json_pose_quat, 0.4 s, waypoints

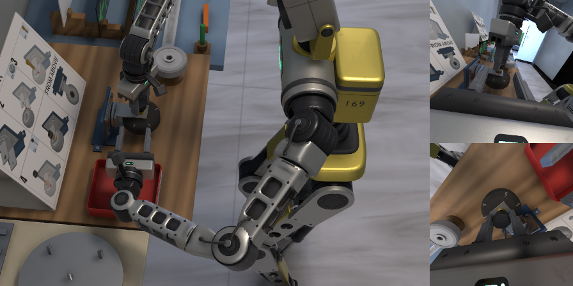R 455 0 115, 0 0 -100, 51 86 0, 34. L 458 107 138, -2 -100 0, -100 2 0, 54. Base. Camera 273 1144 1576, -1 -58 -82, -100 -3 3
{"right": {"position": [0.455, 0.000, 0.115], "rotation": [0.001, -0.262, -0.965, 0.000], "gripper": 0.034}, "left": {"position": [0.458, 0.107, 0.138], "rotation": [0.505, 0.497, -0.503, 0.496], "gripper": 0.054}, "base": [0.000, 0.000, 0.000]}

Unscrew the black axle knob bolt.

{"right": {"position": [0.455, 0.001, 0.118], "rotation": [0.001, 0.208, -0.978, 0.000], "gripper": 0.000}}
